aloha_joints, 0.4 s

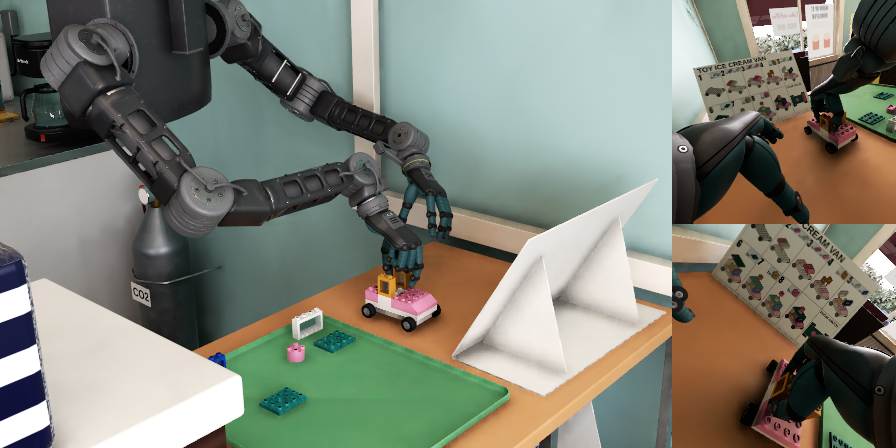R joints 43 7 -72 80 5 -87 84, 537 28 71, 0 -4 -100, 95 -31 1, 21, tips 14 21 124, 15 70 126, 7 45 63, -10 43 56. L joints 14 50 -32 98 83 -41 -12, 508 202 108, -8 -44 -90, -86 48 -16, 96, tips 15 12 123, 21 -106 124, 4 -106 125, -13 -107 122. Torso joints 471. Base. Camera 1084 -1497 776, -39 86 -34, 92 40 -3
[0.247, 0.866, -0.565, 1.711, 1.444, -0.714, -0.218, 1.00, 0.015, 0.012, 0.123, 0.021, -0.106, 0.124, 0.004, -0.106, 0.125, -0.013, -0.107, 0.122, 0.749, 0.122, -1.264, 1.392, 0.090, -1.519, 1.462, 0.22, 0.014, 0.021, 0.124, 0.015, 0.070, 0.126, 0.007, 0.045, 0.063, -0.010, 0.043, 0.056, 0.471, 0.000, 0.000, 0.000]

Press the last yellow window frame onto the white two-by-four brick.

[0.247, 0.865, -0.565, 1.711, 1.445, -0.714, -0.218, 1.00, 0.015, 0.012, 0.123, 0.021, -0.106, 0.124, 0.004, -0.106, 0.125, -0.013, -0.107, 0.122, 0.749, 0.123, -1.263, 1.395, 0.091, -1.520, 1.461, 0.30, 0.015, 0.017, 0.124, 0.015, 0.078, 0.126, 0.007, 0.043, 0.073, -0.010, 0.040, 0.065, 0.471, 0.000, 0.000, 0.000]
